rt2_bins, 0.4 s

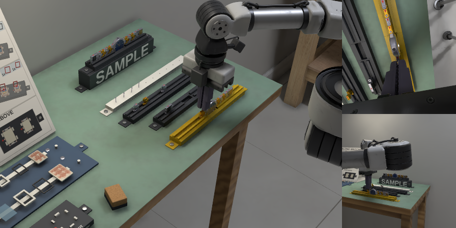R 553 -152 876, 0 -1 -100, -97 24 -1, 2. Camera 227 855 1688, 29 -72 -63, -90 -42 7

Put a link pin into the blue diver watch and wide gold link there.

0 128 128 123 128 128 128 255
